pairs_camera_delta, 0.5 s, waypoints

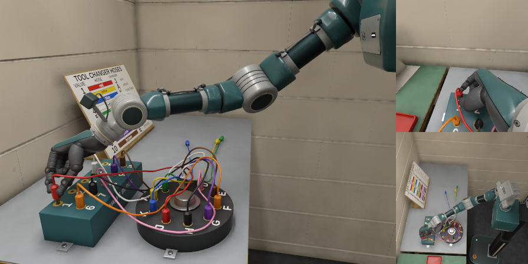R -297 117 577, -22 94 -27, -93 -12 34, 3, tips 16 34 124, 16 59 126, 7 45 62, -10 43 56, -22 42 50. Base. Camera 404, 1 -95 -32

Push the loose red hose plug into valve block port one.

position x=+0 y=+7 z=+2 grip=-3 thumb thumb_x=+1 thumb_y=+16 thumb_z=-5 index index_x=+3 index_y=-17 index_z=-6 middle middle_x=+0 middle_y=+0 middle_z=+1 ring ring_x=+0 ring_y=+0 ring_z=+0 little little_x=+0 little_y=+0 little_z=+0 | base forward=+0 left=+0 turn_left=+0.0
